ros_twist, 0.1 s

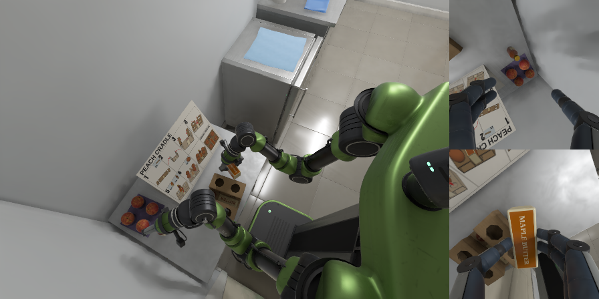R 446 -88 123, 1 -1 -100, -46 -89 0, 34, tips 0 -26 145, 12 26 146, -12 26 147. L 540 270 286, 49 21 -85, 42 79 44, 89, tips 0 54 145, 12 -53 146, -12 -53 147. Base. Camera 275 226 1036, 23 -37 -90, -89 -46 -4

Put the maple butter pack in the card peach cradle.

right_twist: {linear: {x: -0.072, y: 0.193, z: 0.008}, angular: {x: 0.01, y: -0.02, z: 0.85}}
right_gripper: {position: 0.020}
right_thumb: {thumb_x: 0.000, thumb_y: 0.000, thumb_z: 0.000}
right_index: {index_x: 0.000, index_y: 0.000, index_z: 0.000}
right_middle: {middle_x: 0.000, middle_y: 0.000, middle_z: 0.000}
left_twist: {linear: {x: 0.000, y: 0.000, z: 0.000}, angular: {x: 0.00, y: 0.00, z: 0.00}}
left_gripper: {position: 0.090}
left_thumb: {thumb_x: 0.000, thumb_y: 0.000, thumb_z: 0.000}
left_index: {index_x: 0.000, index_y: 0.000, index_z: 0.000}
left_middle: {middle_x: 0.000, middle_y: 0.000, middle_z: 0.000}
cmd_vel: {linear: {x: 0.000, y: 0.000}, angular: {z: 0.00}}
